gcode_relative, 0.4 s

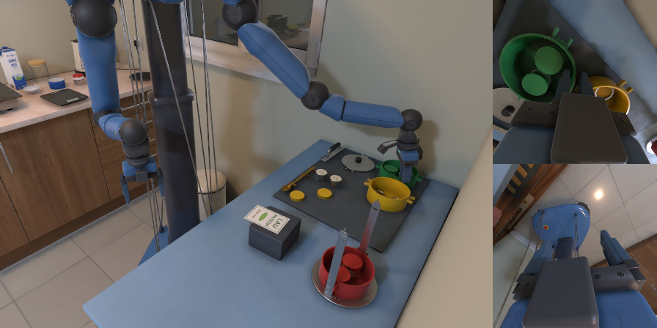R 270 -170 79, 0 0 -100, 0 -100 0, 94. L 462 721 70, 11 18 -98, 86 -51 0, 20. Base. Camera 1140 -186 716, -78 32 -53, 37 93 3

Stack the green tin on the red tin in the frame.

T2 G91 G1 X-0.1 Y-0.2 Z-23.2
